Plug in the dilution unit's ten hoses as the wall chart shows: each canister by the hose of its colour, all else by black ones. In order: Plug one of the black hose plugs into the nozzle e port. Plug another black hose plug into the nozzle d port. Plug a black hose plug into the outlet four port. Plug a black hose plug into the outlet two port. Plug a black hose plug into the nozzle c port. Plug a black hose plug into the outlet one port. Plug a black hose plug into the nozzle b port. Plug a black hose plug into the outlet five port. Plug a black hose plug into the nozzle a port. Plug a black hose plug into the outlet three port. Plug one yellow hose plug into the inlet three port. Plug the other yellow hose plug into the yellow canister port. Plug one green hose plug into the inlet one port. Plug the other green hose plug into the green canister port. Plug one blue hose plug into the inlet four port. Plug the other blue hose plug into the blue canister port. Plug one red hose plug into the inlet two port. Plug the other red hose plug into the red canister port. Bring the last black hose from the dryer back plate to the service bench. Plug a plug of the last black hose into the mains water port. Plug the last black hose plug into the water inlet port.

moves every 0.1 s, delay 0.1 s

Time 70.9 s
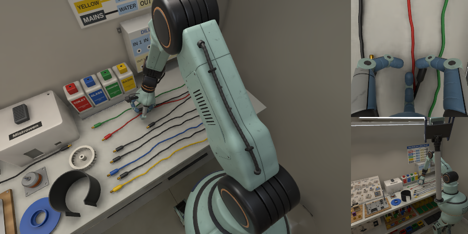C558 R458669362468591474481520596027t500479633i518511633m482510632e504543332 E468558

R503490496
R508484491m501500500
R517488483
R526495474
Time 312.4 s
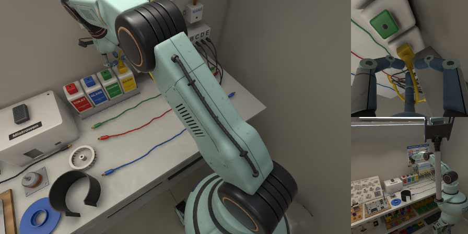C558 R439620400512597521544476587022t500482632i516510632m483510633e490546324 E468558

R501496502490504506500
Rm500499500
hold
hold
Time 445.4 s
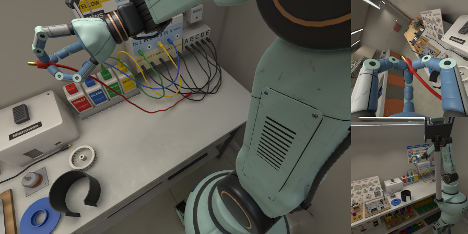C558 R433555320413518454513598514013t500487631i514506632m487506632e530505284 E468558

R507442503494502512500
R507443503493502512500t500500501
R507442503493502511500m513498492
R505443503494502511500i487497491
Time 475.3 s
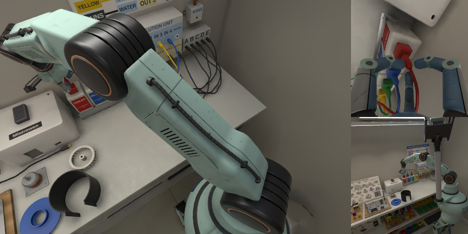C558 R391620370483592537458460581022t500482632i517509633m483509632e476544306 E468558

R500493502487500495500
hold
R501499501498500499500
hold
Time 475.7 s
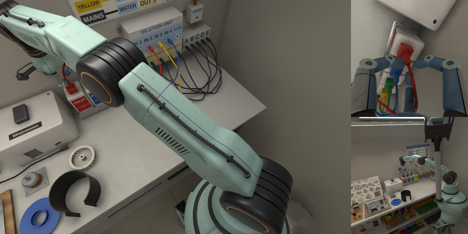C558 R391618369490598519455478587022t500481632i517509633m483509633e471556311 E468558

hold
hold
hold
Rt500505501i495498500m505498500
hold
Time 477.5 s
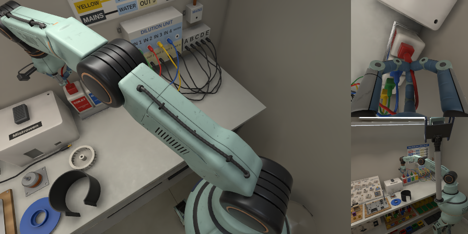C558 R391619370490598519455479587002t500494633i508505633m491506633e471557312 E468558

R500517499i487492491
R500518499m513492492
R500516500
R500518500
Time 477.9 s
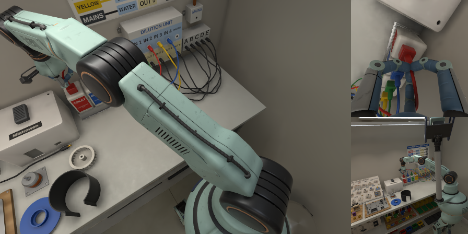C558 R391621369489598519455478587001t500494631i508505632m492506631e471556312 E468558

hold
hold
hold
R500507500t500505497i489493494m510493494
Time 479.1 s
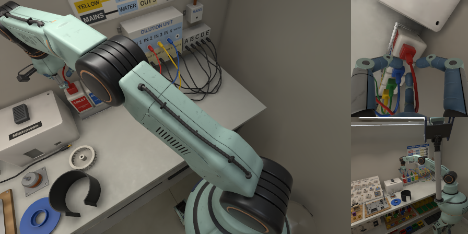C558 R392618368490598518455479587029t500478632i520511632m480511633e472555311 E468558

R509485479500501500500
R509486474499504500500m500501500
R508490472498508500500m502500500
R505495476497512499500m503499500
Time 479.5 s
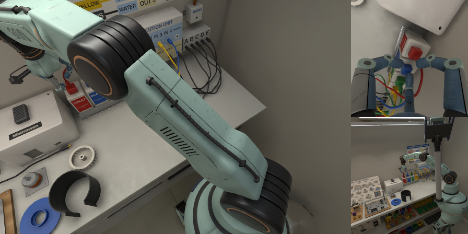C558 R395612359491598518459480589030t500479633i519511632m478512633e476544306 E468558

R503497480496515499500
R502500482496517500500
R502501481496517500500
R502503480496517499500
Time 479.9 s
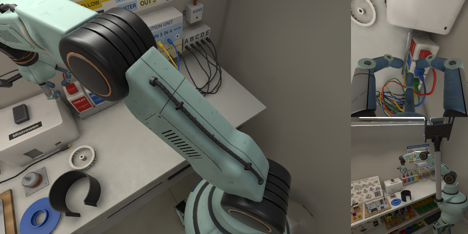C558 R397612349495599514484485598028t500479633i519511632m481511633e477539301 E468558

R501503482496516500500
R500504482496516500500
R500504482496516500500
R500505482496516500500
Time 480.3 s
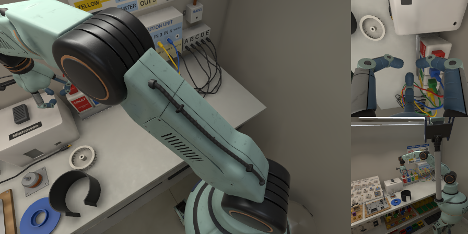C558 R397613341498599510506490599028t500479633i519511632m481511633e477538299 E468558

R501504482496517500500
R501504482496517500500
R500504482496516500500
R500504481496516500500
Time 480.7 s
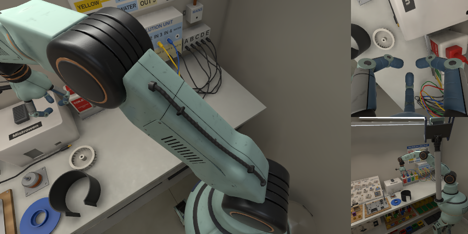C558 R398615333499600504531496595028t500479633i519511632m481511633e477537297 E468558

R501504483497515499500
R501503490498509500500
R500501497
hold
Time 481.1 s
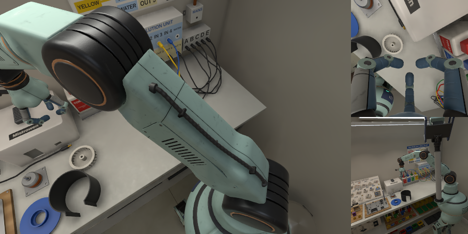C558 R398616327500600501547500588028t500479633i519511632m481511633e477536296 E468558

hold
hold
B500502500
B500506500
B501510500
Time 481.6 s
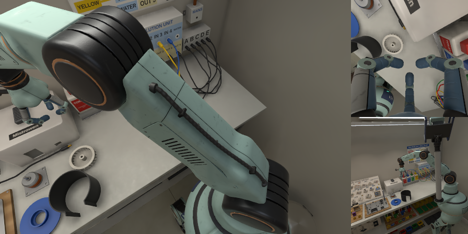C558 R398616327500600500547500588028t500479633i519511632m481511633e477536295 E468558

B501513500
B501517500
B501521500
B501524501
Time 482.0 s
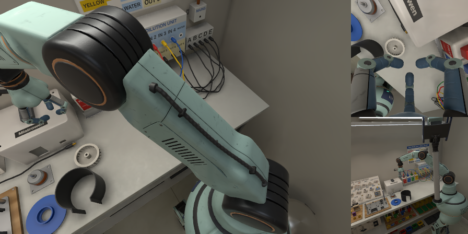C558 R398616327500600500547500588028t500479633i519511632m481511633e477536295 E468558

B501527501
B502530500
B502531500
B502533501
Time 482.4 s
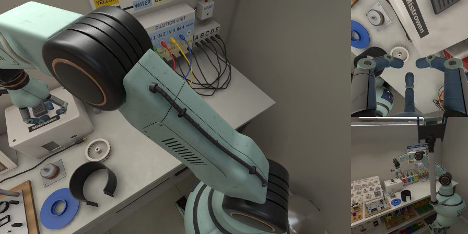C558 R398616327500600500547500588028t500479633i519511632m481511633e477536296 E468558

B502535501
B502536500
B502538500
B502538501
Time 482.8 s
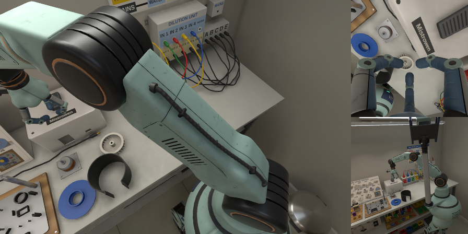C558 R398616327500600500547500588028t500479633i519511632m481511633e477536296 E468558

B502538501
B502538500
B502536500
B502534501
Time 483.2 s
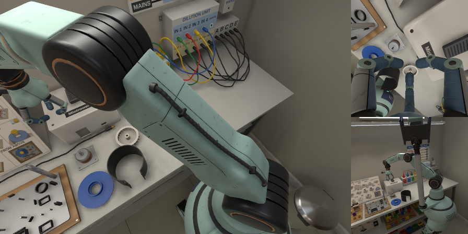C558 R398616327500600500547500588028t500479633i519511632m481511633e477536296 E468558

B502534501
B502531500
B502529500
B502527500
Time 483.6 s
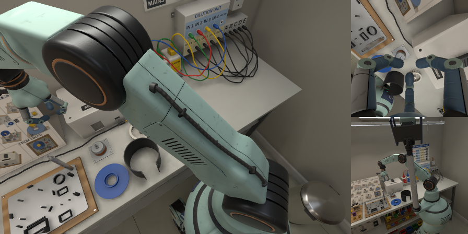C558 R398616328500600501547500588028t500479633i519511632m481511633e477536296 E468558

B501524501
B501520501
B501516500
B501513500
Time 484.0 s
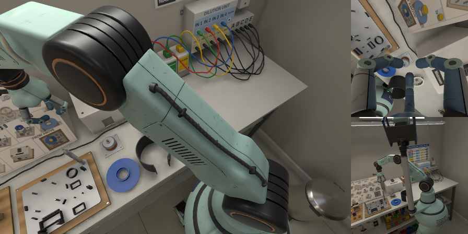C558 R398616328500600500547500588028t500479633i519511632m481511633e477536296 E468558

B500510500
B500506500
hold
hold
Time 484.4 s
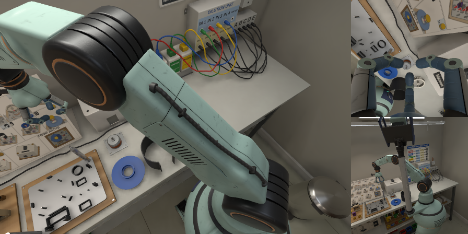C558 R398616328500600500547500588028t500479633i519511632m481511633e477536296 E468558

hold
hold
hold
R506509498500502500500
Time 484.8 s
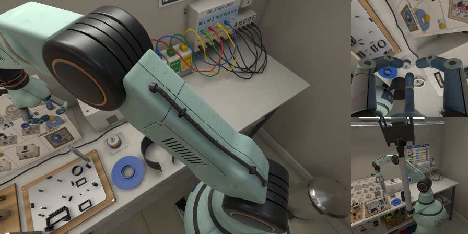C558 R398616327500600500547500588028t500479633i519511632m481511633e477536296 E468558

R513519497500503500500
R518527496500505500500
R518533496500506500500
R513541497500506500500
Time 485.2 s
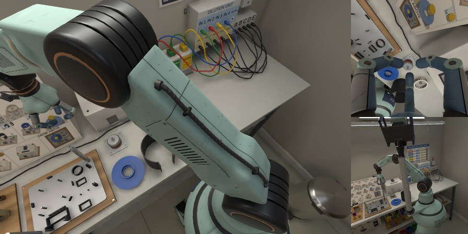C558 R402623326500600500551500586028t500479633i519511632m481511633e479534295 E468558

R507545498500505500500
R503548499
R501547500
R501544500500500500500
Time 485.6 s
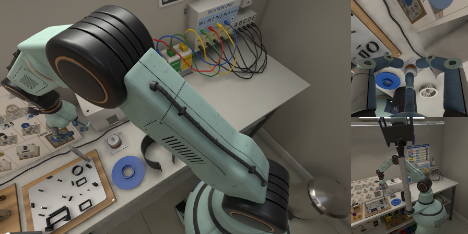C558 R406643325500600500557500583028t500479633i519511632m481511633e476537297 E468558

R501537500
R501530500
R501523500
R501517500
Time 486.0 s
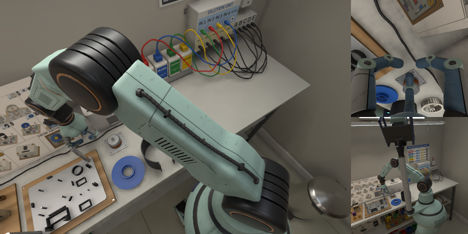C558 R407660325500600500557500582028t500479633i519511632m481511633e471545300 E468558

R500513499
R500507500
R500502500
hold
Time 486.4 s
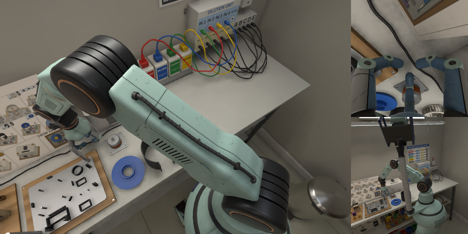C558 R407666325500600500557500583028t500479633i519511632m481511633e470548300 E468558

hold
R500507500
R500513500
R500512500
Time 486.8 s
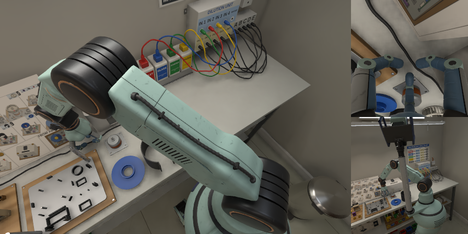C558 R407668325500600500556500583028t500479633i519511632m481511633e469549301 E468558

R500509500
R500508500
R500506500
R500503500
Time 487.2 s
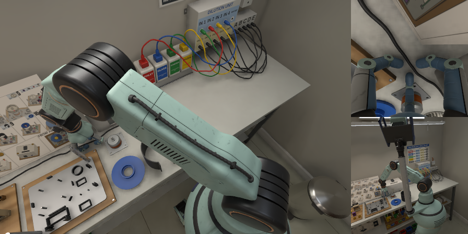C558 R407672325500600500556500583028t500479632i519511632m481511633e468552301 E468558

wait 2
Rt500504500i496498500m504497500
hold
Rt500504500i496498500
Rt500503500i496498500m504498500
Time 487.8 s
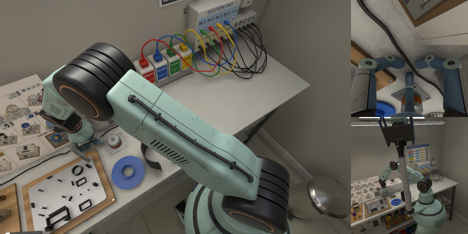C558 R407672325500600500556500583022t500481632i516510632m484509632e468552301 E468558

Rt500503501i497498501m504498501
Rt500503501i497498501
Rt500503501i497498501m504498501
Rt500504500i496497500m504498500
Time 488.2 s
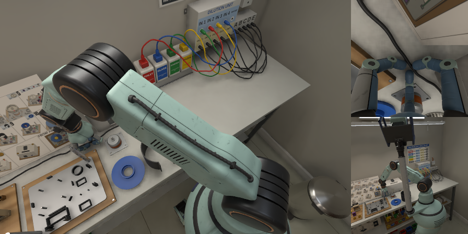C558 R407672325500600500556500583013t500485632i512508632m488507633e468552301 E468558

Rt500504500i496497500m504497500
Rt500505500i496497500m504497500
Rt500505500i495497500m505497500
R500503499t500505499m505498499
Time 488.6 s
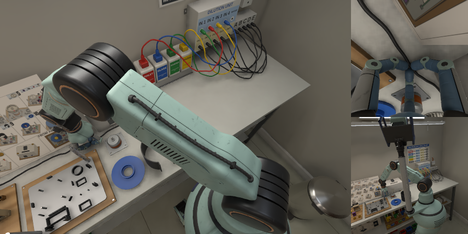C558 R407672325500600500556500583006t500489633i510506633m491505633e468552301 E468558

Rt500502498i497498498m503499498
Rt500504497i494496496m506497496
Rt500506496i492495494m508496494
hold
hold
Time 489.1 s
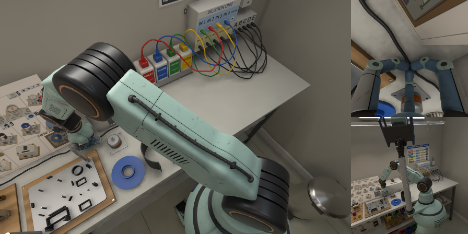C558 R407672325500600500556500583004t500491633i510506633m491505633e467552301 E468558

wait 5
R501501499
R501499499
R500495500
R500492500
R500491500
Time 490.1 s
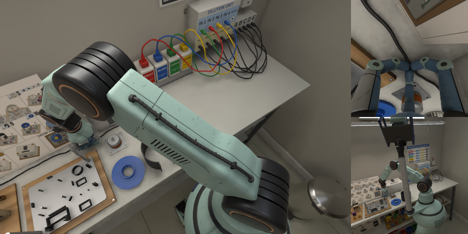C558 R407671325500600500556500583004t500491633i510506634m491504633e468551301 E468558

R500491500
R500490500
R500489500
R500492500
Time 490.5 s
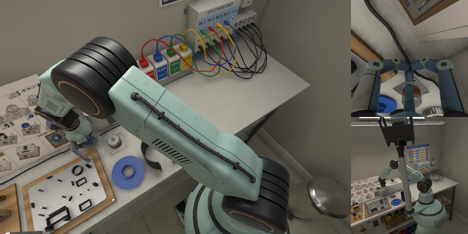C558 R407666325500600500556500583004t500491633i510506634m492504633e470548300 E468558

R500496500
hold
hold
hold
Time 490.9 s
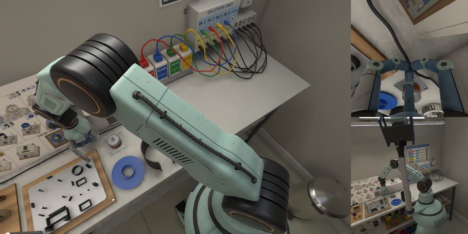C558 R407665325500600500556500583004t500491633i510506634m492504633e470548300 E468558

hold
hold
hold
hold
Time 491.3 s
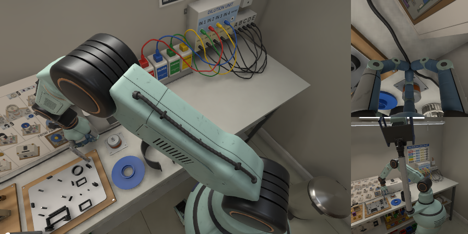C558 R407665325500600500556500583004t500491633i510506634m492504633e470548300 E468558

hold
hold
hold
hold
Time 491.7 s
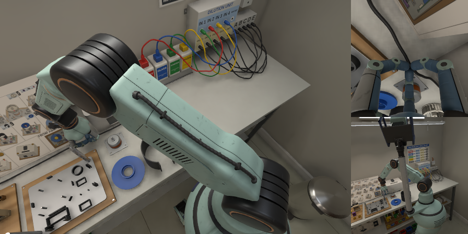C558 R407665325500600500556500583004t500491633i510506634m492504633e470548300 E468558

hold
hold
hold
hold
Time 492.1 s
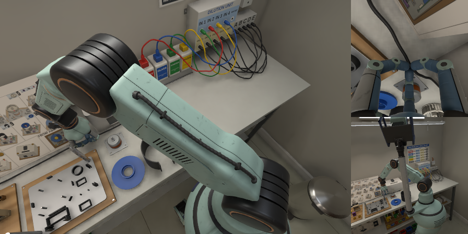C558 R407665325500600500556500583004t500491633i510506634m492504633e470548300 E468558

hold
hold
hold
hold
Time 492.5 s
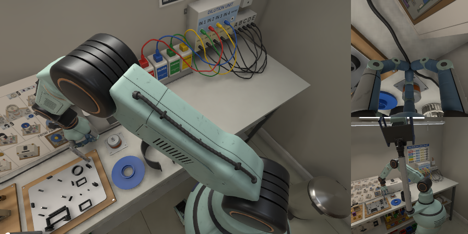C558 R407665325500600500556500583004t500491633i510506634m492504633e470548300 E468558

R500493500
R500485500
R500479500
R500475500
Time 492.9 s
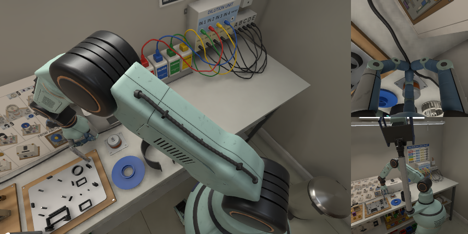C558 R407661325500600500557500583004t500491633i510506634m492504633e471546300 E468558

R500469500
R500466500
R500465500
R500465500
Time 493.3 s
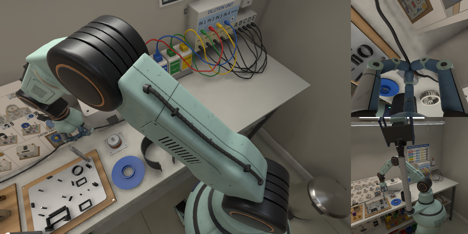C558 R407648325500600500556500583004t500491633i510506634m492504633e475539298 E468558

R500465500
R500465500
R499465500
R499465501
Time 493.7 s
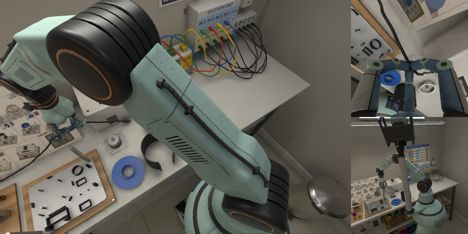C558 R407633325500600500556500583004t500491633i510506634m492504633e480533296 E468558

R500466500
R500466500
R500469500
R500476501
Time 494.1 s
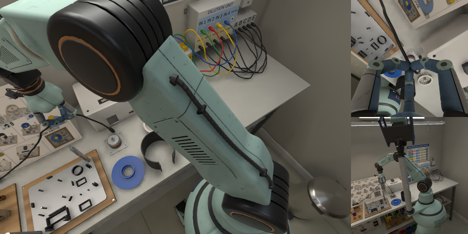C558 R407617325500600500556500583004t500491633i510506634m492504633e484528294 E468558

R500487501
R500496500
hold
hold
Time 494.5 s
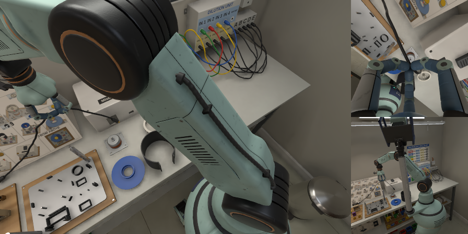C558 R407610325500600500557500582004t500491633i510506634m492504633e485527293 E468558

hold
hold
hold
hold
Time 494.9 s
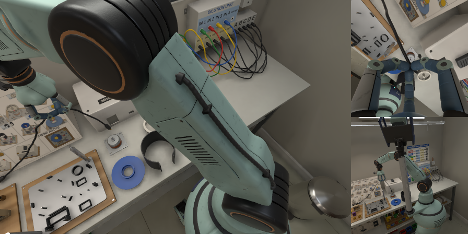C558 R407610325500600500557500582003t500491633i510506634m492504633e485527293 E468558

hold
hold
hold
hold
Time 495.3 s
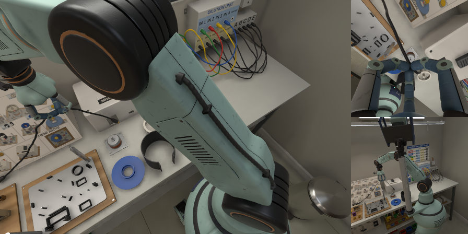C558 R407610325500600500557500582003t500491633i510506634m492504633e485527293 E468558

hold
hold
hold
hold
